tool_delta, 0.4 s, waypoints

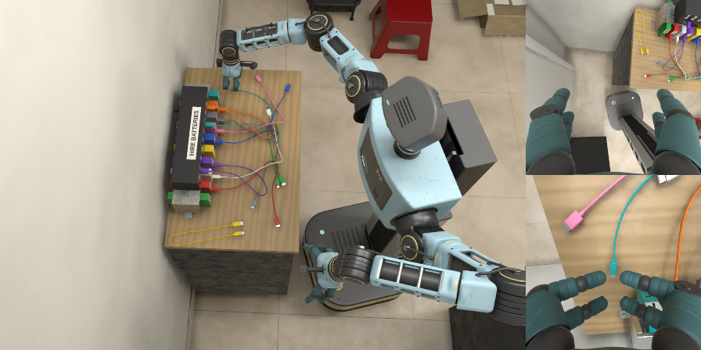R -125 1578 1064, 1 100 -1, -13 -1 -99, 14, tips 19 -15 109, 19 15 109, -19 16 109, -19 -15 109. L 117 1281 284, -33 93 14, -1 -15 99, 112, tips 19 66 131, 19 -66 131, -19 -66 131, -19 66 131. Base. Camera 2435, -1 92 40, 100 1 0

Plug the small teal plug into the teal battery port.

R520500557501499505501t500499501i500500500m500500500r500500500 L500500500500500500500 B500500500
